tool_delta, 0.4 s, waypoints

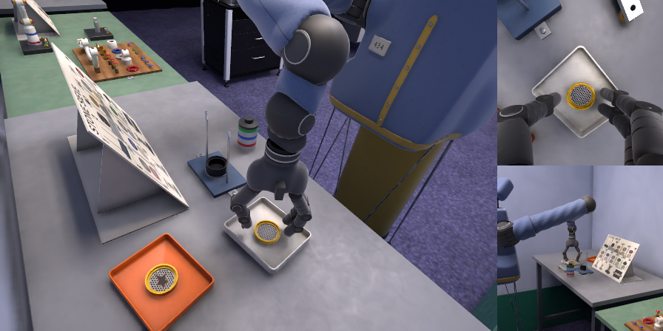R 82 483 387, 0 100 0, 100 0 0, 66, tips 0 -45 177, 15 44 178, -15 44 178. Base. Camera 1347, 5 65 76, 100 -8 0

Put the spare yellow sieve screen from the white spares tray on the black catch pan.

R497502520500500500499t500500500i500500500m500500500 B500500500
